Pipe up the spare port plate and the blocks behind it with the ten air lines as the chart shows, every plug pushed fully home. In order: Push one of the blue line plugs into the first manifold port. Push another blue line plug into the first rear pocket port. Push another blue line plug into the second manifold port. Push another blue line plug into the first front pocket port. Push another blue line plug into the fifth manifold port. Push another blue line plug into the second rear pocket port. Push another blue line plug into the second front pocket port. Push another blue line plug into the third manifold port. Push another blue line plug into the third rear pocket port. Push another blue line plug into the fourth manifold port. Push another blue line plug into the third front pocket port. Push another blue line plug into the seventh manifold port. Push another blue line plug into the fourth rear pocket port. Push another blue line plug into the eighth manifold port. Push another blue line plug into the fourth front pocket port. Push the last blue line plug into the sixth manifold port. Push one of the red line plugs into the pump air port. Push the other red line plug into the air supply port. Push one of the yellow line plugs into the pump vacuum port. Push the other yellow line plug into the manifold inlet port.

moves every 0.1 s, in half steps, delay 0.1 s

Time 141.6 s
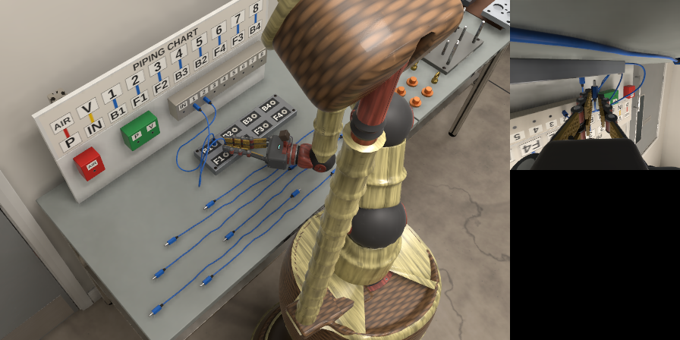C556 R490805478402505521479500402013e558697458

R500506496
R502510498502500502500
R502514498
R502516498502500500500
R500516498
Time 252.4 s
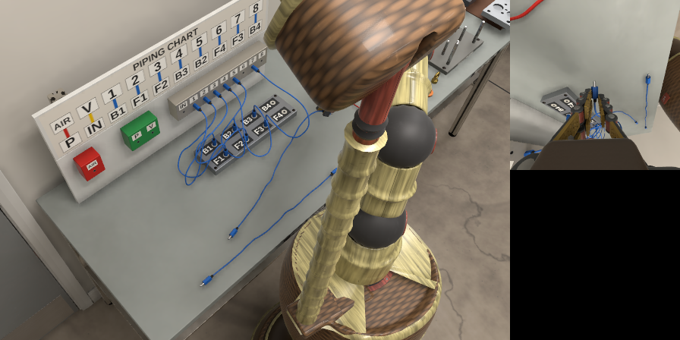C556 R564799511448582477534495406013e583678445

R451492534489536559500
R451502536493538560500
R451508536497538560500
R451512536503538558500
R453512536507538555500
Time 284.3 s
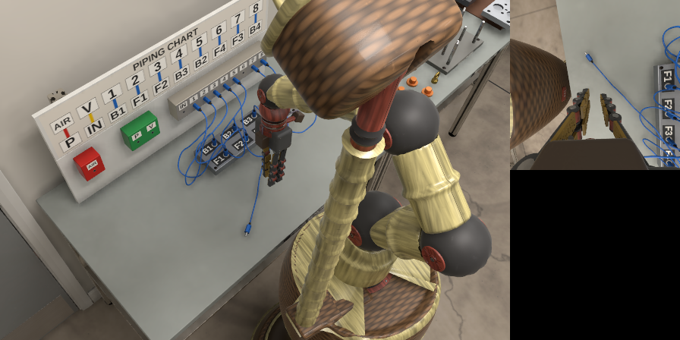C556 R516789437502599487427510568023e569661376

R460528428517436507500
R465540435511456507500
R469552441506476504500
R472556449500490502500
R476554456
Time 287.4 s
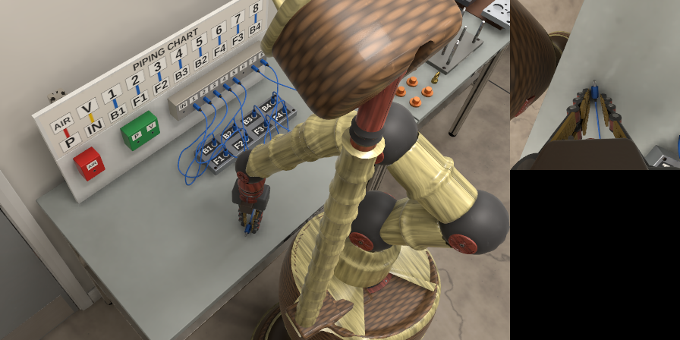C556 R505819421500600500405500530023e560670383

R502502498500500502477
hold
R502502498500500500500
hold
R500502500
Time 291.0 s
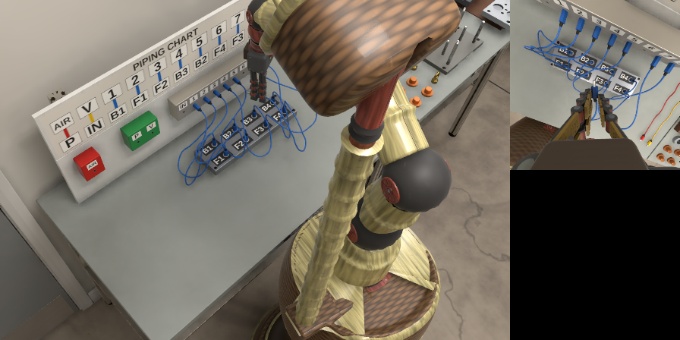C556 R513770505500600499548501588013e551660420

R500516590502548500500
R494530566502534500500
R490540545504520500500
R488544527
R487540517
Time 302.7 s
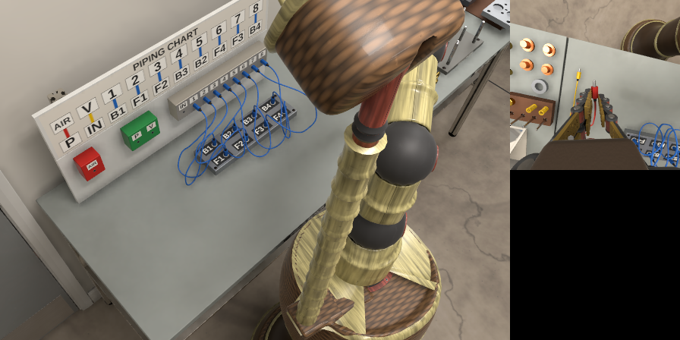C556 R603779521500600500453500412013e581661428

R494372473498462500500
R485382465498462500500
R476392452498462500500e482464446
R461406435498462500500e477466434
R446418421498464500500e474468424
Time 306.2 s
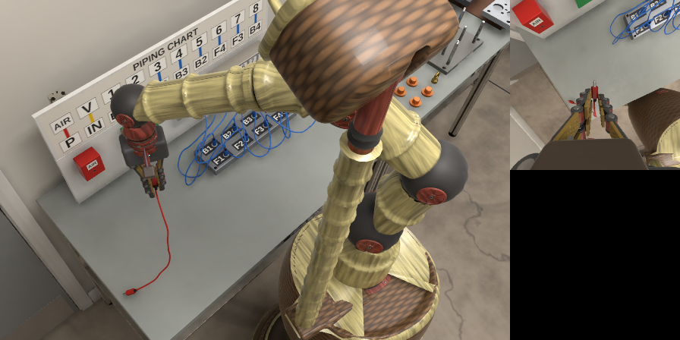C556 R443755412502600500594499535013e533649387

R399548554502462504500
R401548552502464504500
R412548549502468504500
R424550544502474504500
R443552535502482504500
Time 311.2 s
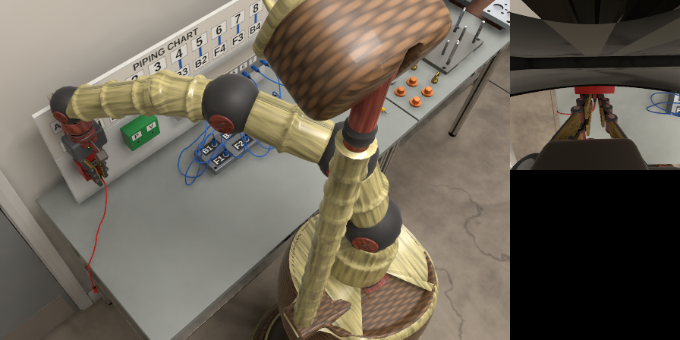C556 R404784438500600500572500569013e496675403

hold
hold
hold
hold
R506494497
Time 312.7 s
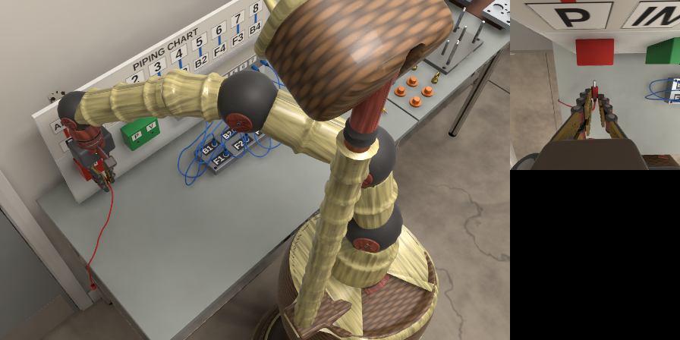C556 R412776428500600501572500569013e507664396

R529432468
R524434474
R524434476
R524434474
R526434474
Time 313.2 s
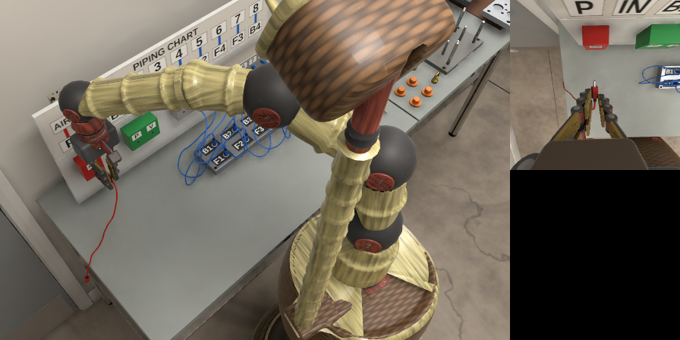C556 R419759421500600501572500569013e516655391

R530440478
R533448485
R541464491
R546478500
R554486505
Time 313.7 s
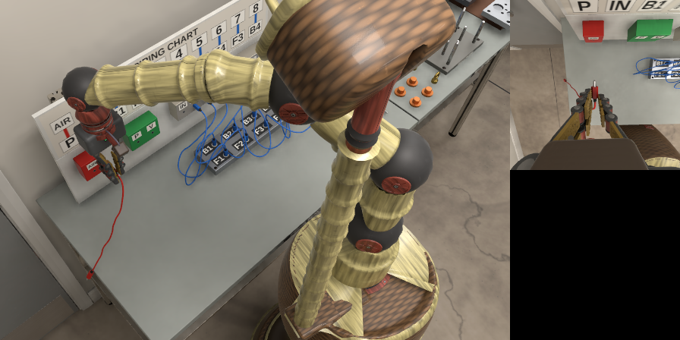C556 R426747416500600501572500569013e524649388

R554488507
R554488505
R550490504
R538492505
R526494504
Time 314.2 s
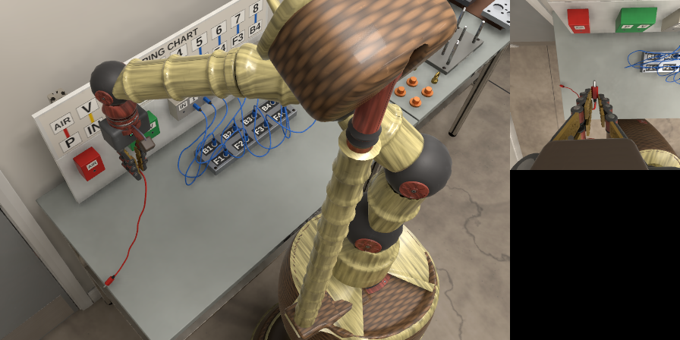C556 R439745418500600501572500569013e536645387

R512496501
hold
hold
hold
R503502508e485492507
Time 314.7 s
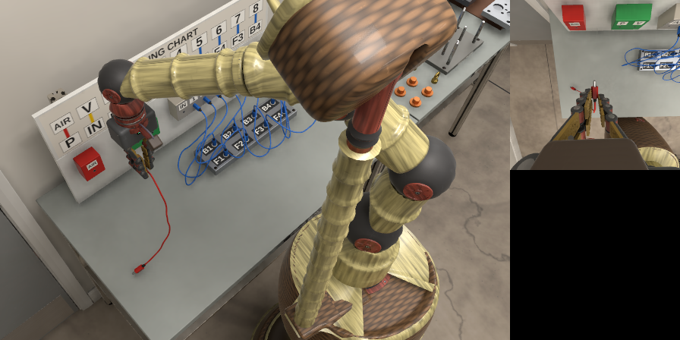C556 R442745418500600501572499569013e538645386

R502510518
R499520536
R500534552
R496540568
R496548576500500500500
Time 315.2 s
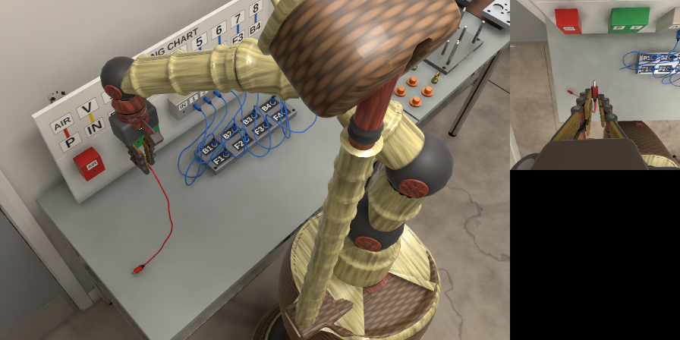C556 R441751427501600500572500569013e532646391

R495554580
R495562584
R493566582
R490566573500500502500
R489564555
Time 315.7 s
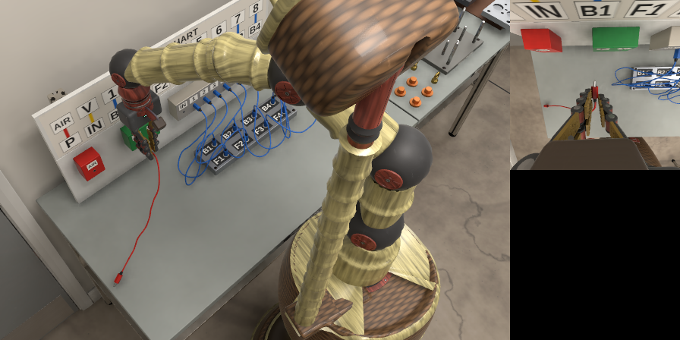C556 R439767449501600499572500569013e521655404

R489558539
R488550523
R489542515
R493530509502500500500
R496516506
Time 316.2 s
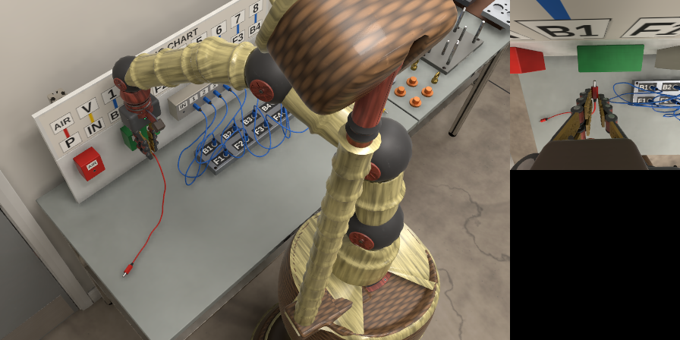C556 R436781457501600499572500569013e515662409

R500504502
hold
hold
hold
R498496504
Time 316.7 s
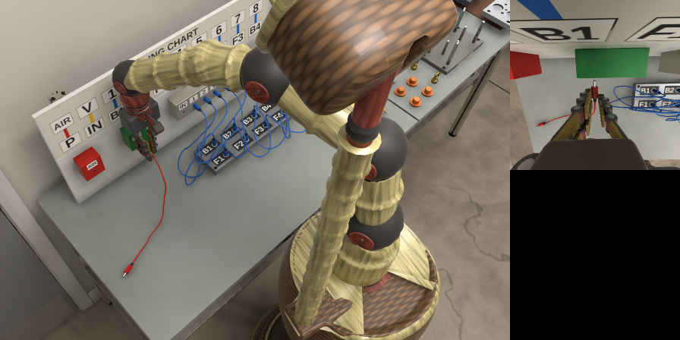C556 R435784458501600499572500569013e513663410

R495496508
R493496511
R491496511
R489494511
R491494511
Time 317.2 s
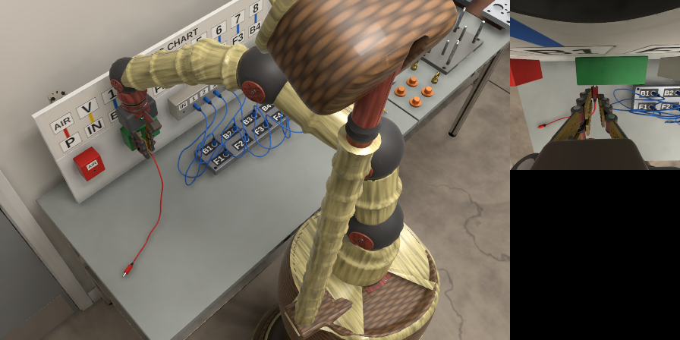C556 R433784461501600499572500569013e512664412

R489494513502500502500
R487494515
R489492515504500504500
R489492515
hold
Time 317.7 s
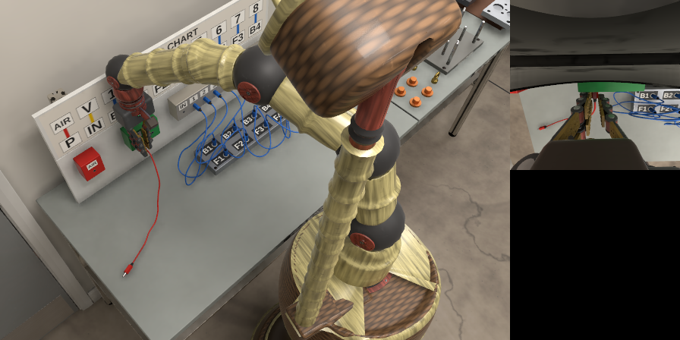C556 R431784463501600499572500570013e509666413

hold
R498494504502500502500
R502496498
R504496498
hold
R504496498500500500500
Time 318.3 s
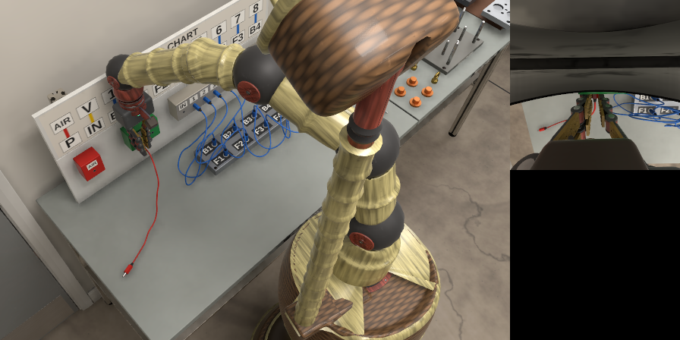C556 R431784463500600499572500570013e510666413

hold
hold
R504496498500500500510
hold
hold
hold
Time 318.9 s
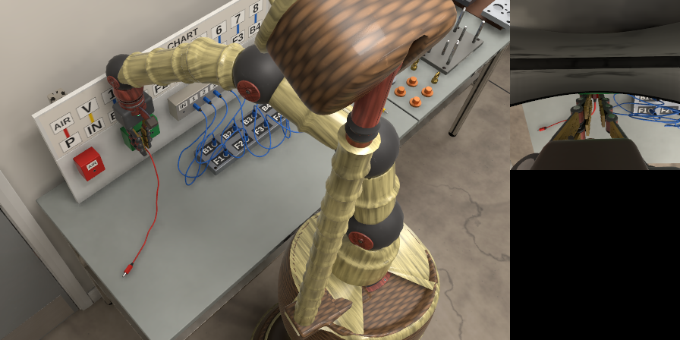C556 R431784463501600499572500570015e510666413

hold
hold
R502494498
R504486498
R508476495
R517458483
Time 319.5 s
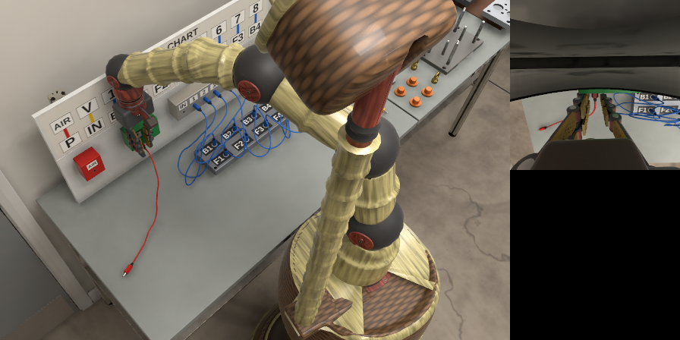C556 R431783463501600499572500570023e510665413

R527442470500498500500
R530434454500490500500
R529444438500480500500
R517464423500462500500
R501484414500448500500
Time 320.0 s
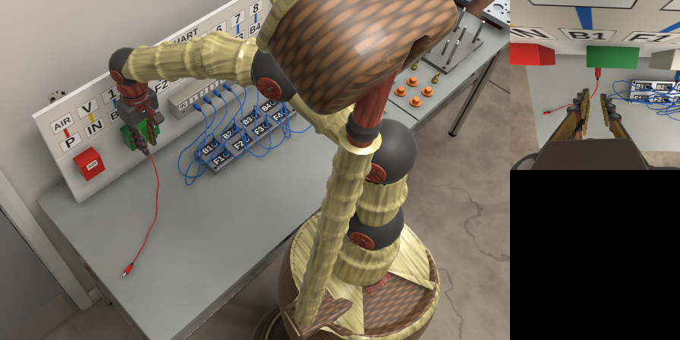C556 R437770453500600500566500575023e519656405

R486500408498436498500
R480508406498428498500
R478510404498426500500
R480508404498426502500
R482508404498426502500
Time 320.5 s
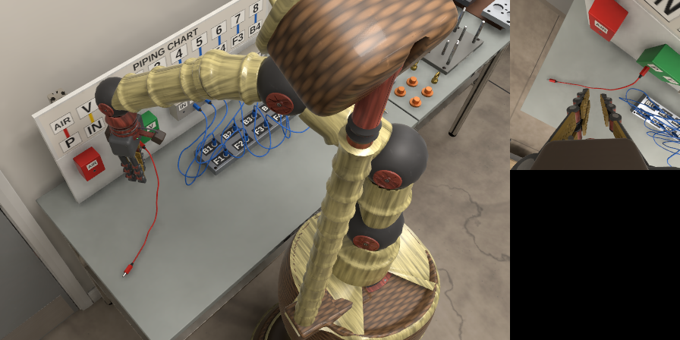C556 R432771429501600500514500599023e520653395

R480508404500426502500
R478508404500428500500
R478510404498428500500
R478510406498428500500
R479512410498430502500
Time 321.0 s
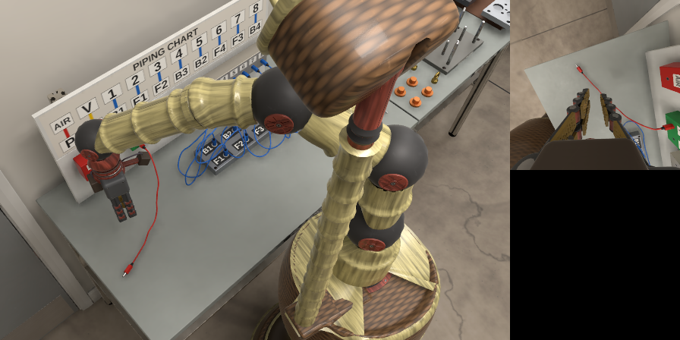C556 R425774401501600500442500582023e515654384

R485522420498440502500
R489536437498452502500
R493556459498468502500
R496570480500484502500
R501582492
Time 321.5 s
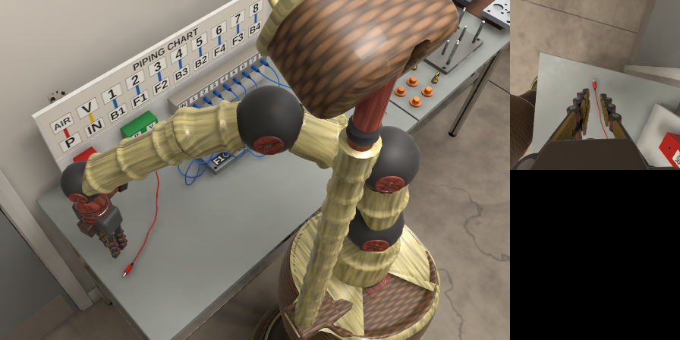C556 R421783385500600500413500550023e510658379

R502584496
R504580498498500500500
R502568498
R502548498500500502500
R504528498
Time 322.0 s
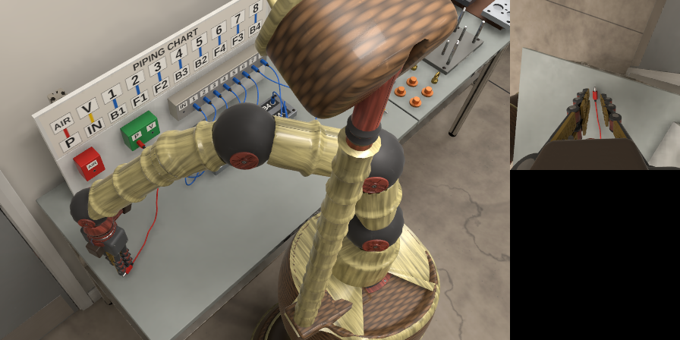C556 R420806383501600500412501547023e500669379

R504510500
R504500500
hold
hold
R507504509
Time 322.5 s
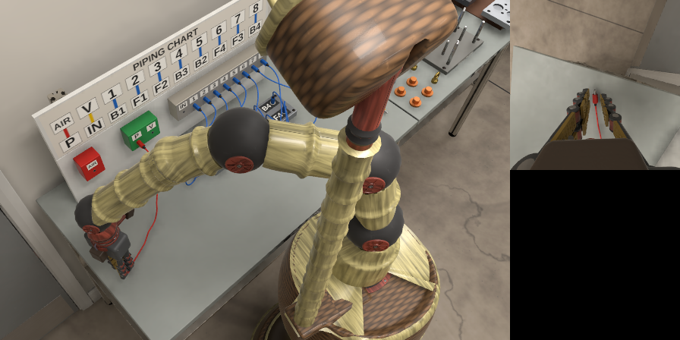C556 R420809384500600500412500547023e500670379

R514514521
R521526532500502500500
R521532532500502502500
R516532521
R507526509
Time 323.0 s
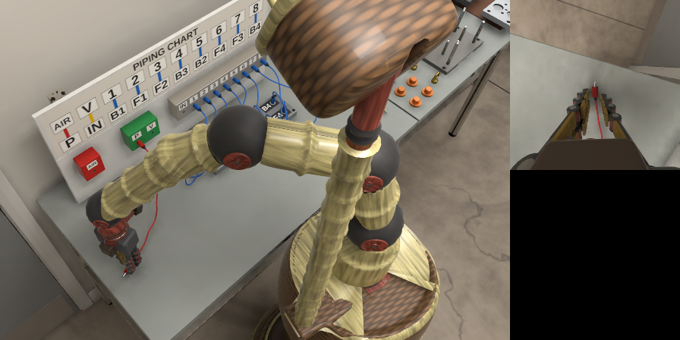C556 R424816390500600499412500548023e499673383

R502520500
R502516498
hold
R504502500500500500490
R504502500500500500478
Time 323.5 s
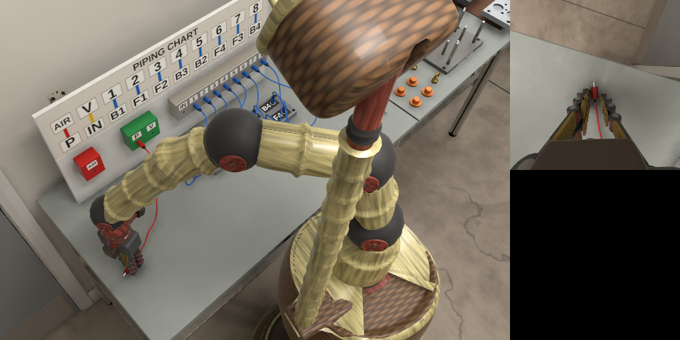C556 R424820390500600500412500548023e497675383

hold
hold
hold
hold
hold
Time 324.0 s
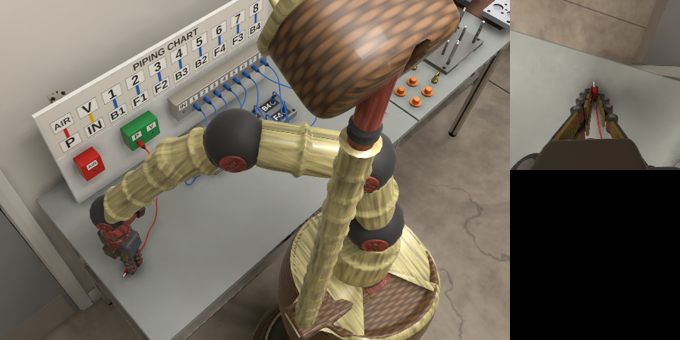C556 R424820390500600500412500548014e497675383

hold
hold
hold
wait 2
R502494500
R502484500
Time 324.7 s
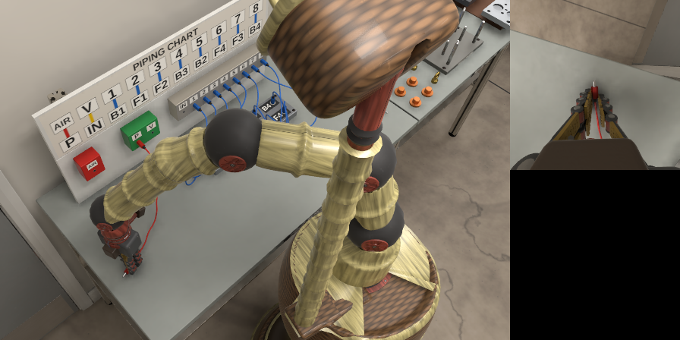C556 R424820390500600500412500548013e497675383

R502468500500506502500
R502450502500512500500
R501434508500526500500
R499424514500538500500
R496418520500552498500
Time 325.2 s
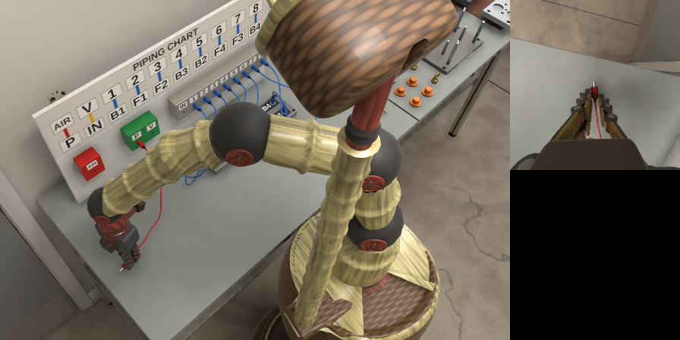C556 R424811391499600500418499557013e501669383

R496416524498562498500
R494414524498566500500
R496414524500568498500
R496414526500568498500
R494418528500568498500
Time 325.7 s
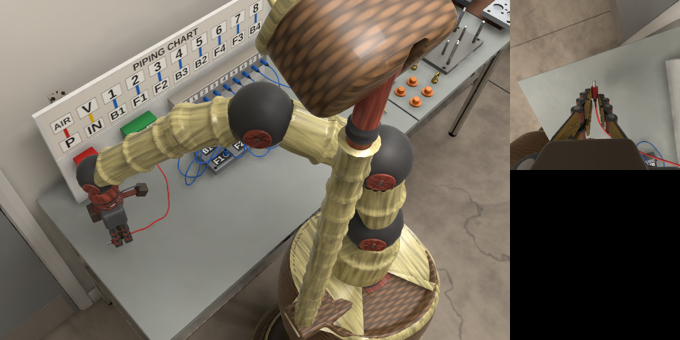C556 R422787398500600500466500594013e510658385

R491428535500568500500
R486440545500568500500
R483460561500568498500
R478476572500568498500
R475488578500566500500
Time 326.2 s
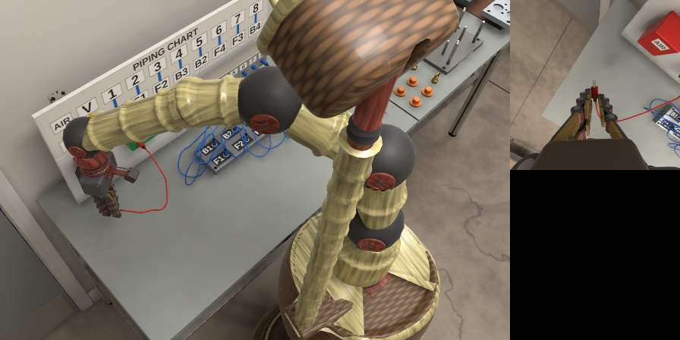C556 R418772411500600499528500596013e509656391

R475492578500564502500
R480500569502554502500
R481510557502542500500
R483526541502526500500
R484538529502514500500
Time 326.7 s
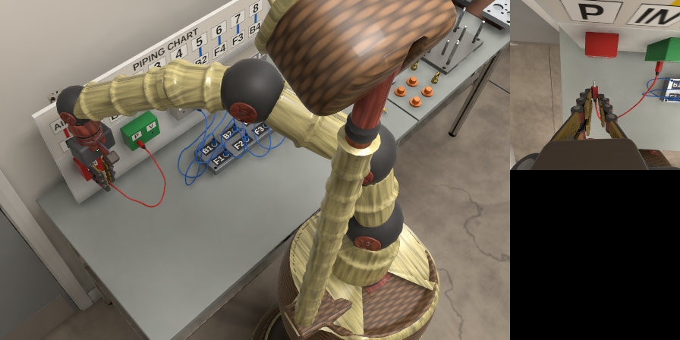C556 R412773429500600499571500571013e502662399

R488542519
R491536513
R495526510
R498514506500500502500
R500504502
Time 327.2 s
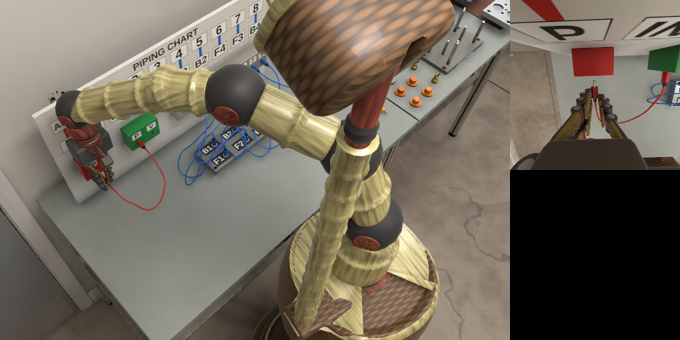C556 R408784434501600500573500568013e498668402

hold
hold
hold
R500496502
R496496506
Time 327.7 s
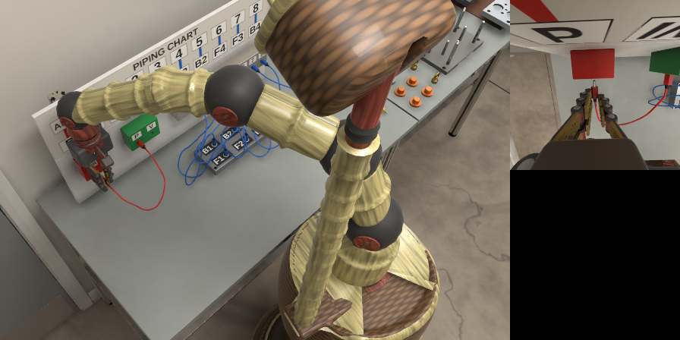C556 R408784434500600499573500568013e497668402

R493496509
R493494511
R491494511
R491494511
R489494513502500502500
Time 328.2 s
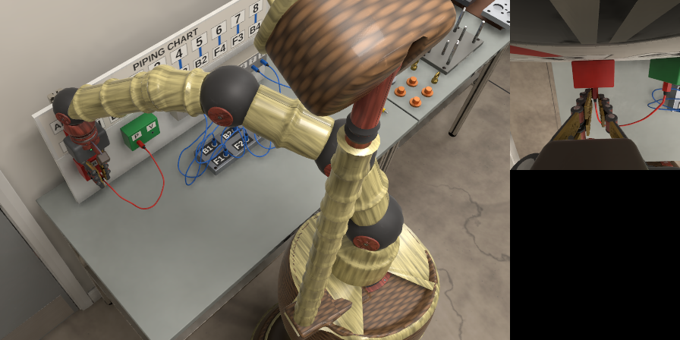C556 R406784437501600499573500568013e495670403

R487492515
R489492513504500504500
R489492513
R491492511
hold
